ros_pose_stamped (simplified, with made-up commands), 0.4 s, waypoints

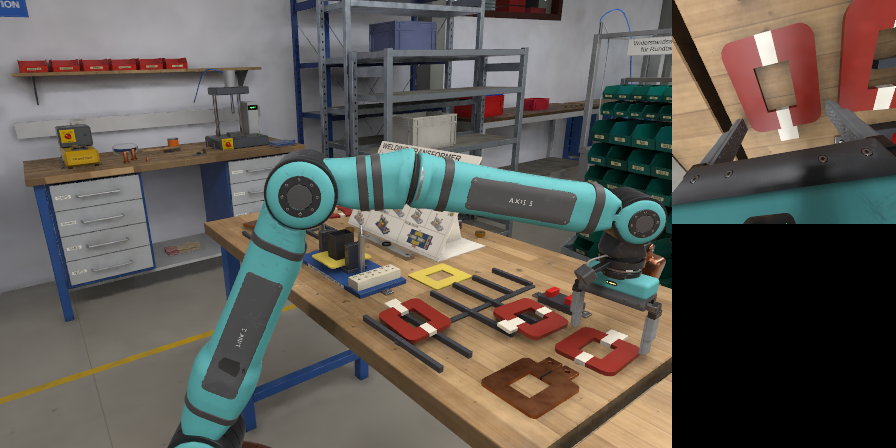R 532 -622 25, 0 0 -100, 24 97 0, 110. Base. Camera -354 -732 495, 72 62 -31, 64 -77 -3
pose: {position: {x: 0.5325, y: -0.6225, z: 0.0254}, orientation: {x: -0.123, y: -0.992, z: -0.001, w: 0.001}}
gripper: {position: 0.1100}
base: {forward: 0.0000, left: 0.0000, turn_left: 0.000}

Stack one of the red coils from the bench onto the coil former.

pose: {position: {x: 0.5328, y: -0.6224, z: 0.0130}, orientation: {x: -0.123, y: -0.992, z: -0.001, w: 0.001}}
base: {forward: 0.0000, left: -0.0002, turn_left: 0.000}
